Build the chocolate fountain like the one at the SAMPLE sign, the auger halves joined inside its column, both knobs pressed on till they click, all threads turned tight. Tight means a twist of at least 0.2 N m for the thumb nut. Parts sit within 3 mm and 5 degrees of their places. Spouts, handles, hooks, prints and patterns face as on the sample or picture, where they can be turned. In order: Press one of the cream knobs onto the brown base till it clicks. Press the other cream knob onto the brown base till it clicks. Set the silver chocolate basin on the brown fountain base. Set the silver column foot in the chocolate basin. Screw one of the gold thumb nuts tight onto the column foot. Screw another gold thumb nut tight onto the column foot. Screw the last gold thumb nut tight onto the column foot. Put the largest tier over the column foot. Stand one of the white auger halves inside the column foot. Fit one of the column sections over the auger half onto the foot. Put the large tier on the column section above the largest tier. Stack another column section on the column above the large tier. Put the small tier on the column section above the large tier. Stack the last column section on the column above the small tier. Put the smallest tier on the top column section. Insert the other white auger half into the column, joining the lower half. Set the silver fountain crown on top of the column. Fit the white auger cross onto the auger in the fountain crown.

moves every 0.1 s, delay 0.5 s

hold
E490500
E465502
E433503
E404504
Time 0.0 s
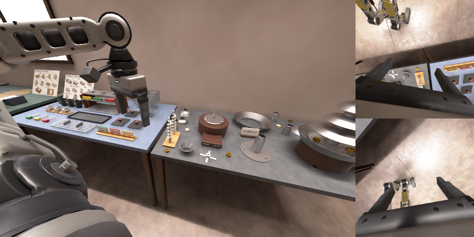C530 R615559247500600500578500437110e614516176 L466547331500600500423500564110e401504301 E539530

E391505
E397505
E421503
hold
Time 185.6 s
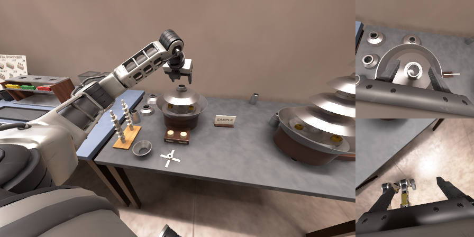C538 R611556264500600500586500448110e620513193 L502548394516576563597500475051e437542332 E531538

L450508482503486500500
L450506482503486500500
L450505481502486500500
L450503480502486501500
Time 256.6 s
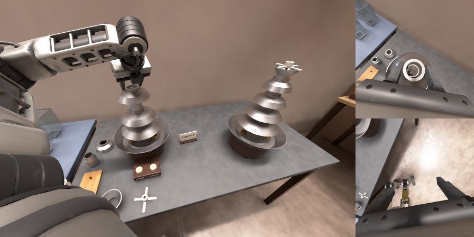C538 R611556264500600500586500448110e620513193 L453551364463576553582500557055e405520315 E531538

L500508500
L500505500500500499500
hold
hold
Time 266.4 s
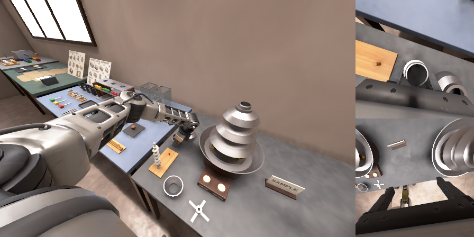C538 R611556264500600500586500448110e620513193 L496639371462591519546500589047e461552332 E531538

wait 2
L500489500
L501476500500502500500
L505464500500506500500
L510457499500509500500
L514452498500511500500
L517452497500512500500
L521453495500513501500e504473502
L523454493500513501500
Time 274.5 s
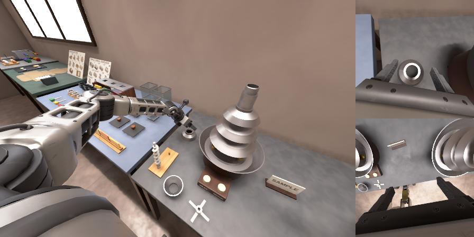C538 R611556264500600500586500448110e620513193 L519623390553577535555500416085e437551331 E531538

L501518500
L501515500
L500512500
L500510500
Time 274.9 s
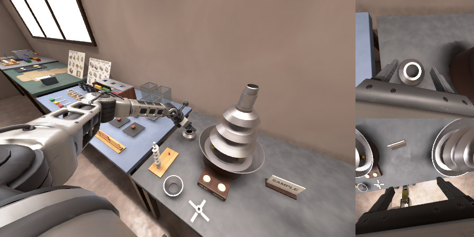C538 R611556264500600500586500448110e620513193 L520623390554577535554500416085e438552331 E531538

L500505500
hold
hold
L500500500500500499460
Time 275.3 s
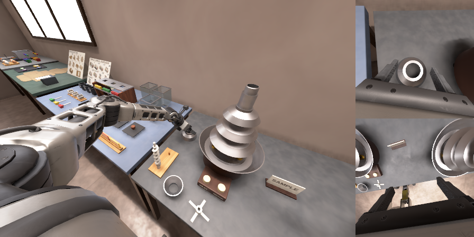C538 R611556264500600500586500449110e620513193 L520631390554577535554500416085e441556330 E531538

L500500500500500499460
L500500500500500500460
L500500500500500500490
L500500500500500500490
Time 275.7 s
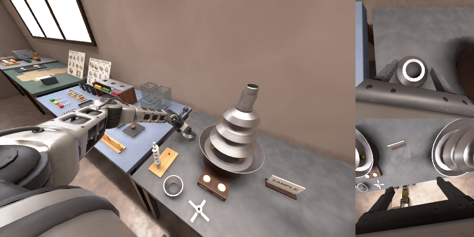C538 R611556264500600500586500449110e620513193 L520633390554577535554500416085e441557330 E531538

L500500501500500500490
hold
hold
hold
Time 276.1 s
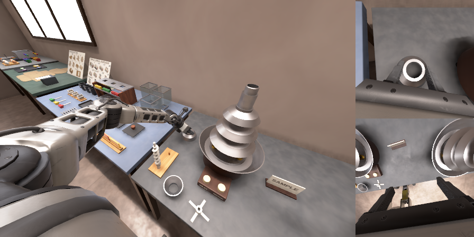C538 R611556264500600500586500448110e620513193 L520633390554576535554499416055e441557330 E531538

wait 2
L500489500
L501476499
L503463499
L506455498e491474504
L509450497
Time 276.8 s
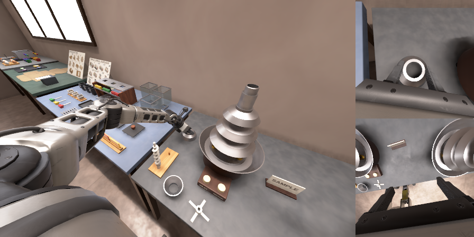C538 R611556264500600500586500448110e620513193 L520633390554576535554499416055e441557330 E531538

L510449496
L511449496
L513449495
L514449493
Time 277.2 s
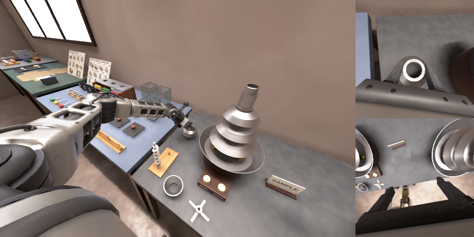C538 R611556264500600500586500449110e620513193 L521618389554576535554500416055e437549331 E531538

L514449492
L515450491500500500500
L516451491e510476502
L516451489e510476501
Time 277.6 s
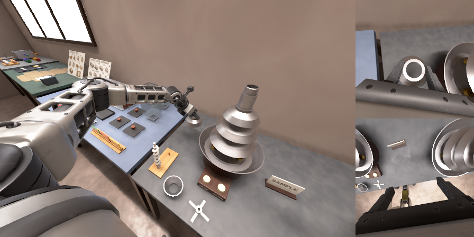C538 R611556264500600500586500448110e620513193 L526596388554577535554500416055e435539332 E531538

L515451488
L516452487
L517453486
L518453484
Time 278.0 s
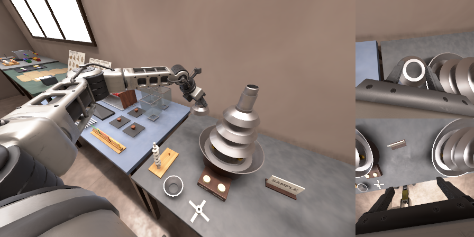C538 R611556264500600500586500448110e620513193 L533573384554577535554500416055e438530333 E531538

L518454481
L518455479
L519456478
L519459475
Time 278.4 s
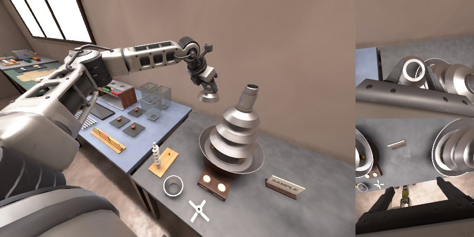C538 R611556264500600500586500448110e620513193 L540552378554577535555500416055e443521333 E531538

L520461471
L520466466e519475489
L520473462
L518488459
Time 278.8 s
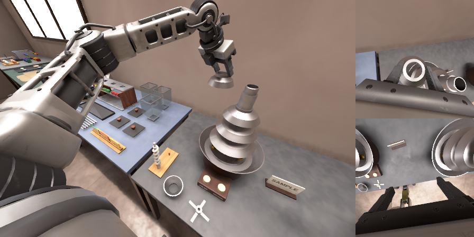C538 R611556264500600500586500448110e620513193 L548532369554577535555500416055e452511331 E531538

L516504460
L509517473
L504522486
L500515496
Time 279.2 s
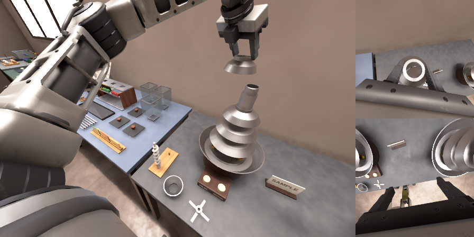C538 R611556264500600500586500448110e620513193 L558516352554576535555500416055e460501327 E531538

L500505499
hold
L500500500
L499502501
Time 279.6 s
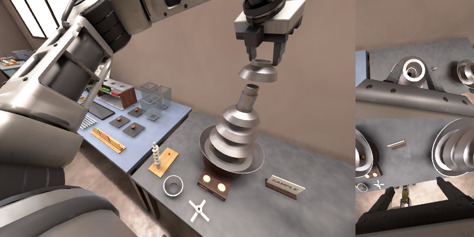C538 R611556264500600500586500449110e620513193 L561522342554576535555500416055e462500327 E531538

L499511502500499500500
L499521502
L499525501
L499523501
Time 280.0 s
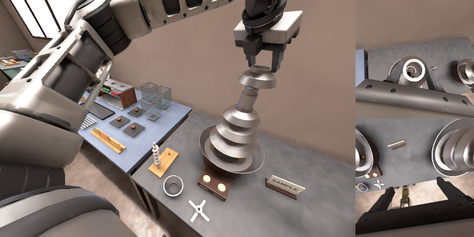C538 R611556264500600500586500449110e620513193 L561523341554576535555500416055e462501327 E531538

L500518500
L500512500
L500509500
L500509500
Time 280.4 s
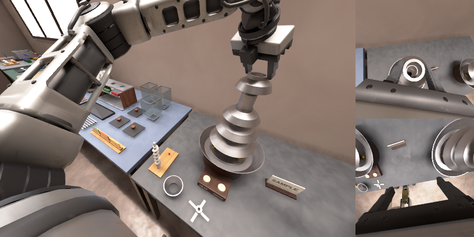C538 R611556264500600500586500449110e620513193 L561532342554576535555500417055e461504328 E531538

L499509500
L499509500
hold
hold
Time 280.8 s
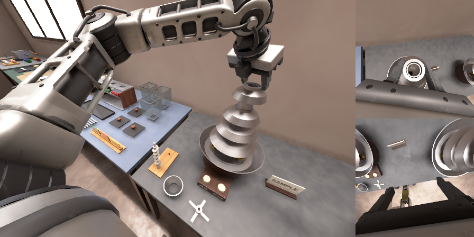C538 R611556264500600500586500448110e620513193 L561538342554576535555500417055e460507330 E531538

hold
L500502500500500500520
hold
hold
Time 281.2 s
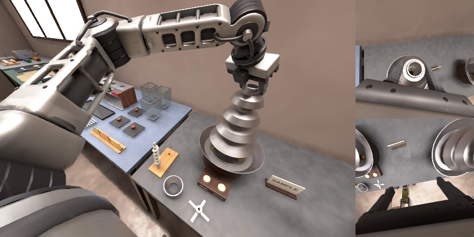C538 R611556264500600500586500448110e620513193 L561541342554576536555500417055e460508330 E531538

hold
hold
hold
L500488500
L500476500
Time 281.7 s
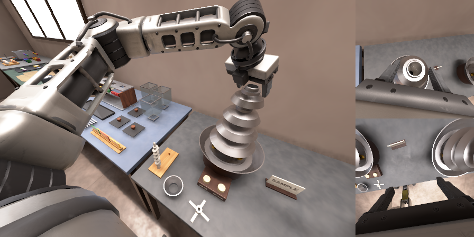C538 R611556264500600500586500448110e620513193 L561541342554576536555500417075e460509330 E531538

L496469498
L489471497501501499470e490487496
L476491495501501498500e473496500
L465514493502501497500
L463529495502501497500
L466536497501501497500
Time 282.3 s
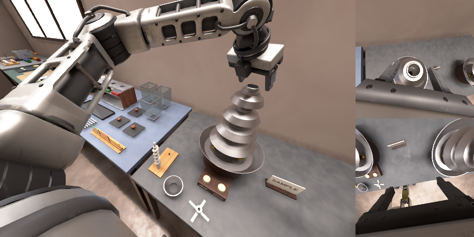C538 R611556264500600500586500448110e620513193 L560533342554576536555500417075e460505329 E531538

L469541500501501497500
L471542503502501497500
L474542508502501498500
L478542513502501498500e470523494
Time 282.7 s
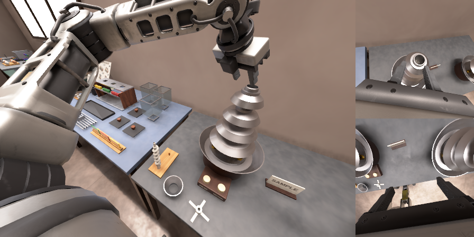C538 R611556264500600500586500449110e620513193 L547536339558573537554500416045e445508330 E531538

L484542521502501497500e476522494
L490538527502501496500e483520495
L495530526502501497500
L499520521
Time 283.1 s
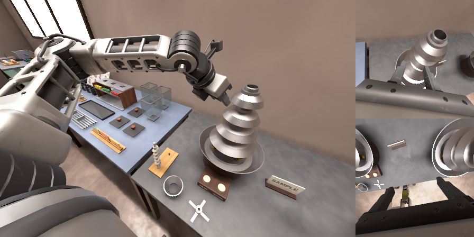C538 R611556264500600500586500448110e620513193 L534554341562569538553500415045e429520329 E531538

L501509512
hold
L500500500
hold
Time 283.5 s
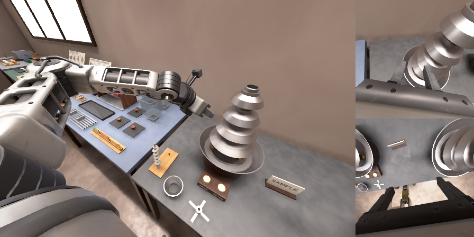C538 R611556264500600500586500448110e620513193 L529571352566565539551500414045e421528327 E531538

B499500501
B494500510
B485500526
L498499500 B475499543
R498499500 B467498555
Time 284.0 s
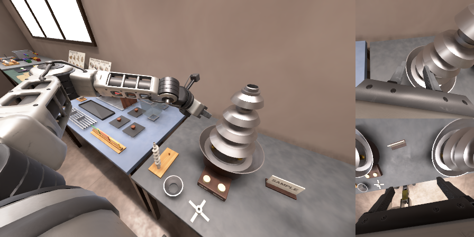C538 R611556264500600500586500448110e620513193 L529573354566565539551500414045e421530327 E531538

L498499499 B464498561
B464498561
B469498554
L501500500 B476499541
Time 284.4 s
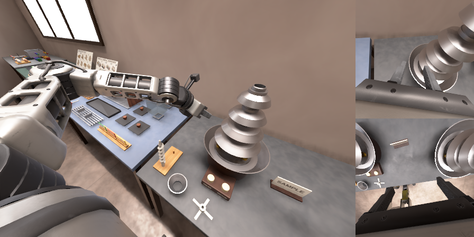C538 R611556264500600500586500449110e620513193 L529573354566565539551500414045e421530327 E531538

L502500500500500500500 B486500525
L502501501
R501501500 L503501501
hold
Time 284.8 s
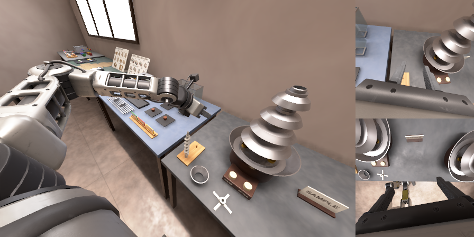C538 R611556264500600500586500448110e620513193 L529573354566564539551500414045e421530327 E531538

hold
hold
hold
R501500500
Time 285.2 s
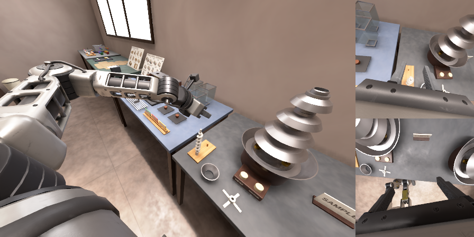C538 R611556264500600500586500448110e620513193 L529573354566564539551500414045e421530327 E531538

hold
hold
L497513496
L494526493
L494530494
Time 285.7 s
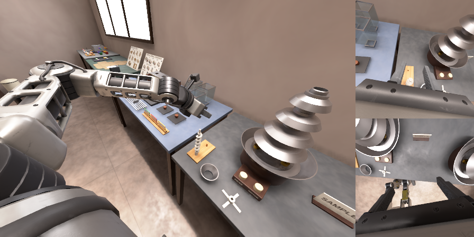C538 R611556264500600500586500448110e620513193 L529573354566564539551500414045e421530327 E531538

L498525496
L500515498
hold
hold
hold
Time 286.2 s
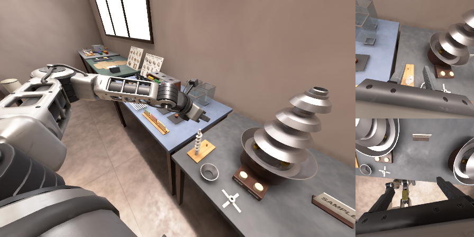C538 R611556264500600500586500448110e620513193 L528580352566564539551500414045e420534327 E531538

L500509500
L500519500
L500521501
L500518501e503506501
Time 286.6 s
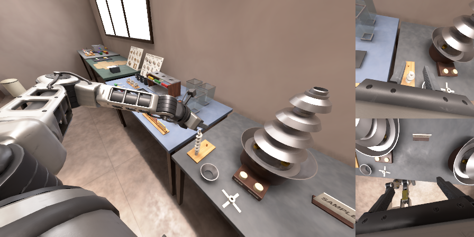C538 R611556264500600500586500448110e620513193 L527585352566564539551500414045e420536327 E531538

L500514500e503504501
L500511500e501505500
L500507500e500503500
hold
